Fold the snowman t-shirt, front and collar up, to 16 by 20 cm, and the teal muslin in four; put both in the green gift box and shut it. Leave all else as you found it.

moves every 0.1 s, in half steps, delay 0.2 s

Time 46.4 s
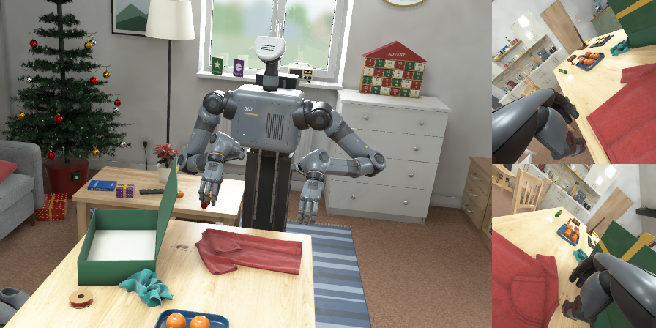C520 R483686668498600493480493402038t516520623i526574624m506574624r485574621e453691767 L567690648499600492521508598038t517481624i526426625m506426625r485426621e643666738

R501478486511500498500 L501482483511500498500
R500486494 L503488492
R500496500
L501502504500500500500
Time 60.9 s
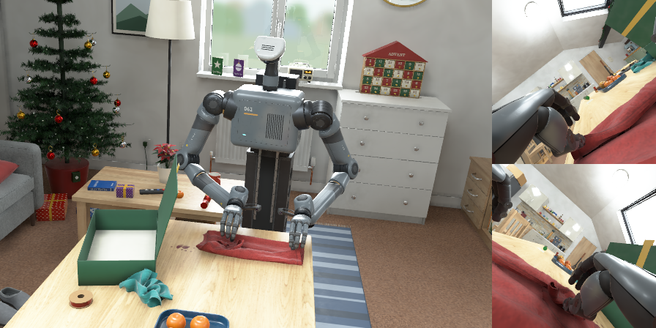C520 R503720660490574433488432427027t517525624i526569625m506569625r485569621e448690777 L560719648489573433511568572027t517475624i525432625m506431625r485431621e624684769

R504492523 L506492522
R504488526e497498494 L506490524
R504484526 L507486526
R504480523 L507482526
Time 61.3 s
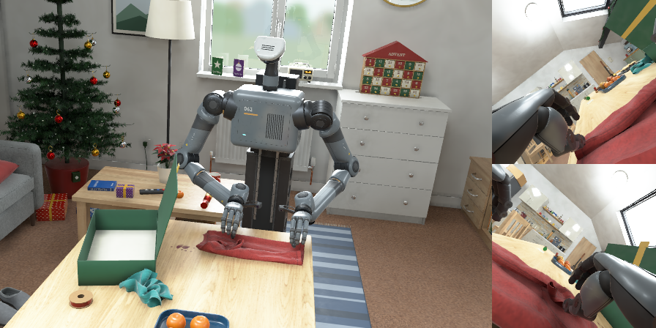C520 R503718664490573433488432427027t517525624i526569625m506569625r485569621e447690779 L560717652489573433511568572027t517475624i525431625m506431625r485431621e625682773

R503474521 L506476522
R503470519 L505472520
R501464513 L503466516
R501460510 L505464512
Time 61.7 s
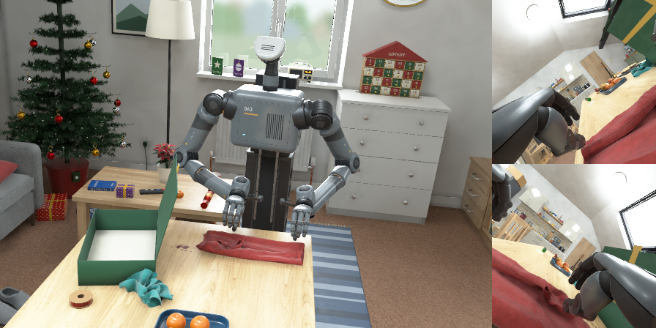C520 R504712669490574433488432427027t517525624i526569625m506569625r485569621e446689783 L561711656489573433511568572027t517475624i525431625m506431625r485431621e626680778

R501476507 L504478507
hold
hold
hold
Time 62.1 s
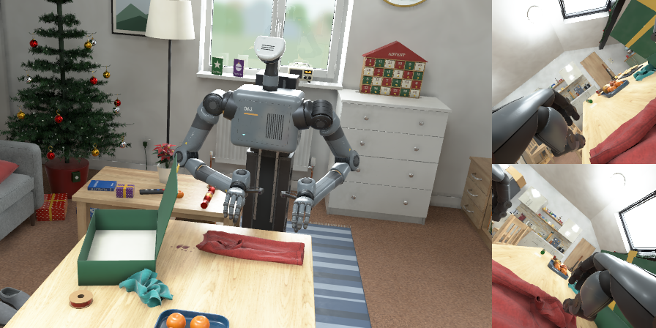C520 R504706670490574433488432427027t517525624i526569625m506569625r485569621e446689784 L561706657489573433511568573027t517475624i525431625m506431625r485431621e626679780

hold
R499500501503500500500i500499500 L503502503501506499500
R497498500507500499500t500501500i500499500r500499500 L503500503503514495500t500501500
R496496498509500498500m500499500 L504500502506518492500
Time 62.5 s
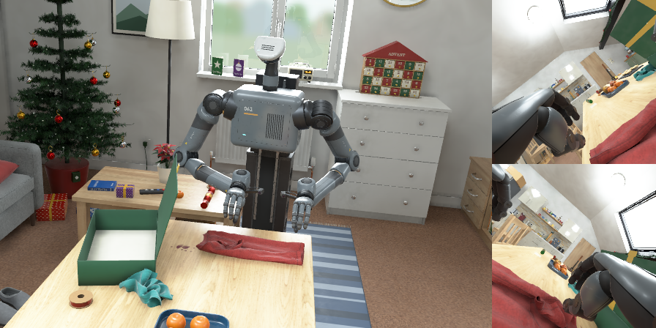C520 R504706670490574434488433427027t517525624i526569625m506569625r485569621e446689784 L561706657488574434513567573027t517475624i525431625m506431625r485431621e627679780

R496496498510500499500r500498500 L503502500506520492500i500499500m500499500r500499500
R496496498510500499500t500505499i500498500m500498500 L503502500506520492500
R493494498510500499500t500502500 L504500502508522491500
R493494498511500498500t500504499 L501500501509524489500
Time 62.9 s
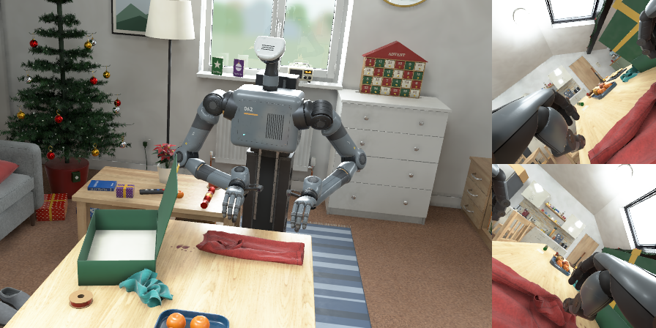C520 R503705669491579439487439422025t517527624i525568625m506568625r486567621e447689783 L562705656484578439528563573028t517476624i526431625m506431625r485430621e635674774

R495496497513500499500t500500501i500499500m500498500r500499500 L503500500509526489500t500501500i500499500m500499500r500499500
R495496497513500499500t500503500i500498500e501500465 L503502500509528489500
R493494498514500498500t500500501m500498500r500498500 L503500500508528488500t500502500i500499500r500499500
R490494498514502498500 L501500501508528488500
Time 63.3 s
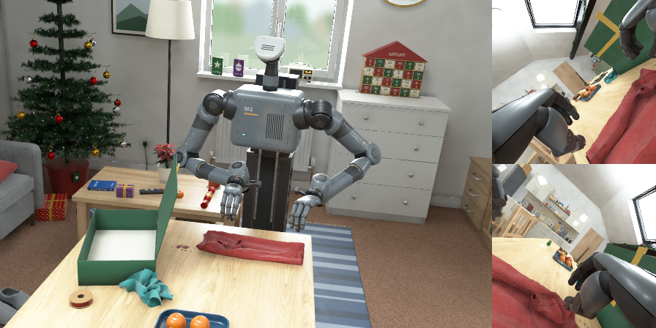C520 R502704668492585448487448416019t517530624i525565625m506565625r486566621e447689781 L562705656480584450550553568030t517476624i526430625m506430625r485429621e647663762

R492494497514500498500t500501500r500498500 L501500501511530488500i500499500m500499500r500499500
R493494495514500498500t500500499i500499500m500499500 L503500500512532487500
R492494497517500498500t500501499i500498500m500498500r500498500 L506498500512532487500t500501500i500499500m500499500r500499500
R492494497517500498500 L507498502512532487500
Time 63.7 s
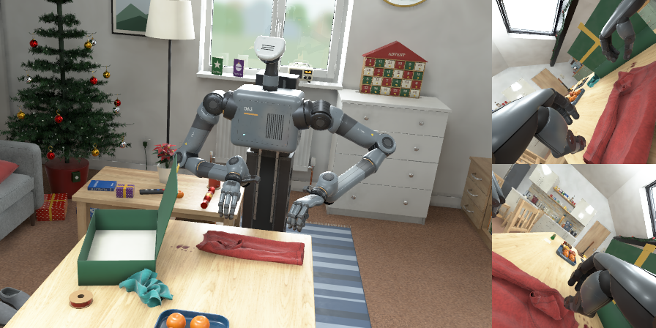C520 R500702667493590457486456411018t517530624i525564625m506564625r486564621e447689778 L562704655478589460567544560032t517478624i526429625m506429625r485428621e655646747

R492494497514500498500t500502500i500498500m500498500r500498500 L507498505511532485500t500501500i500499500m500499500r500499500
R492492497514500498500t500503499 L508498503511530485500
R492494497514500498500t500501500i500498500m500498500 L510498502511530488500
R493494495514500498500t500501500m500499500r500499500 L510498499511530488500t500501500i500499500m500499500r500499500e472450423
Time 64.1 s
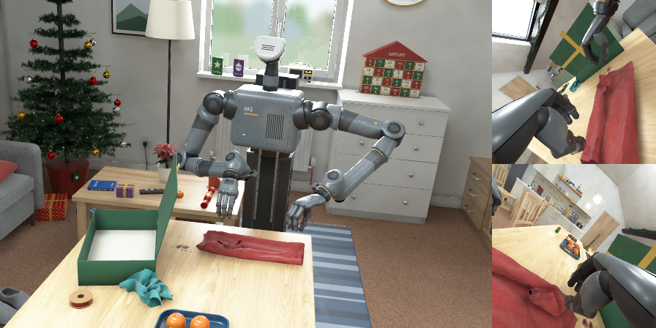C520 R498701666495595468485468406014t517532623i525562625m506562625r486562621e447690773 L562704654481594472584530545034t517478624i526428625m506428625r485427621e655628731

R495494497516500499500t500504499i500497499m500498499r500498500 L507498499511530488500e470472430
R493494498516500499500t500501501i500499500m500499500 L504498499509530486500t500502500r500499500
R492496497514500498500t500502500i500498500m500499500 L501500499508530488500t500501500
R493494495514500498500t500498501i500500501e502488458 L500498497508528488500t500501500i500499500m500499500r500499500
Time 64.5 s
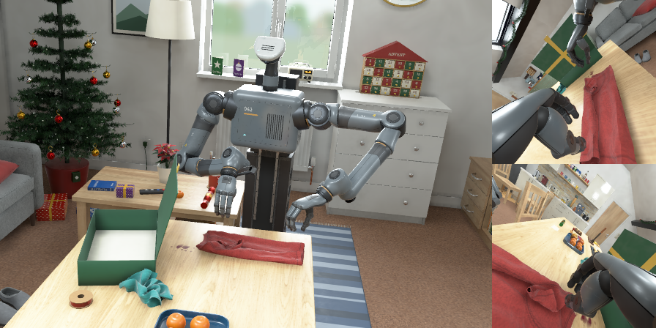C520 R496700665496598480485479403009t517534623i525560624m506560624r486560621e448690768 L562703653485598484595519526035t517479624i526427625m506427625r485427621e651618721

R495496497514500498500t500502500i500499500m500499500r500499500 L500498497509526489500
R493496498511500498500t501506499i500497499m500498500 L500498497509526489500t500501500
R494496500510500499500t500501500i500499500m500500501r500499500 L500500500509524489500
R496496498510500499500t500503499i500497499m500499499r500499500 L500498500508522491500t500501500i500499500m500499500r500499500
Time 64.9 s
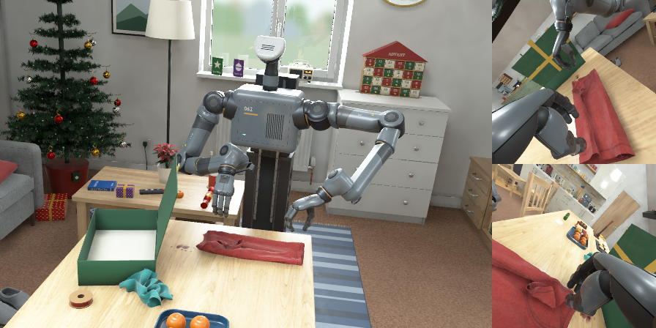C520 R495698664499600491484491402005t517537623i524558624m506559625r486559621e449688763 L563703652492600494600508505037t517480624i526426625m506426625r485426621e648618714

R496496498510500499500t499498501i500500501m500499500r500499500 L500498500506520492500
R494498500510500499500t500502500i500499500 L500500500506518492500t500501500
R497498500507500499500t500499501i500501501 L500500500505516493500
R499500501504500499500 L500500500502510496500
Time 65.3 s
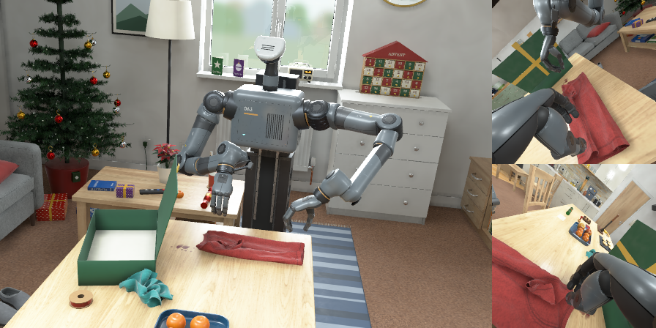C520 R494697664499600498484498401005t517537623i524557625m506558625r486558621e450688759 L563702652498600499600502492039t517481624i526425625m506425625r485425621e644620709

Ri500501500
L501500504
hold
R501502501
